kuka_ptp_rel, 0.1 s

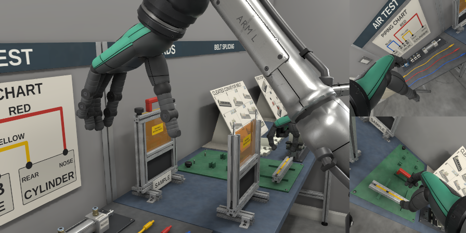R joints 102 107 -109 138 57 -54 39, 370 -346 100, 0 0 -100, 100 1 0, 47, tips 15 16 124, 24 77 126, 7 78 126, -10 41 66, -22 39 60. L joints 9 78 42 109 84 -102 12, 381 459 359, 0 0 -100, -100 0 0, 96, tips 15 12 123, 21 -106 124, 4 -106 125, -13 -107 122, -28 -104 102. Torso joints 295. Base. Camera 105 806 465, 51 -83 -21, -85 -52 -2

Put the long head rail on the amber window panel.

R: PTP_REL {A1 -0.90, A2 -0.53, A3 -1.00, A4 -0.50, A5 -1.84, A6 1.30, A7 1.19}
R: GRIP(47.1)
